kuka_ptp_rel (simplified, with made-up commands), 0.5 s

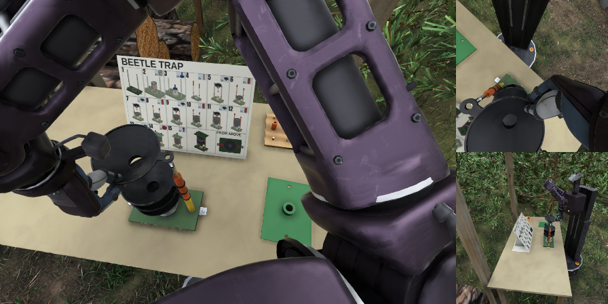R joints 126 -5 -107 111 115 -67 -45, 332 94 299, 60 -35 -72, -62 36 -69, 0, tips 13 35 104, 20 43 105, 5 44 105, -9 36 47, -18 35 43. Torso joints 662. Base. Camera 115 -27 630, 51 -20 -84, -37 -93 0

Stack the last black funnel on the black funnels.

PTP_REL {A1 -4.76, A2 0.32, A3 0.90, A4 0.64, A5 -4.94, A6 -2.06, A7 2.83}
SET_torso({t1 -1.0})
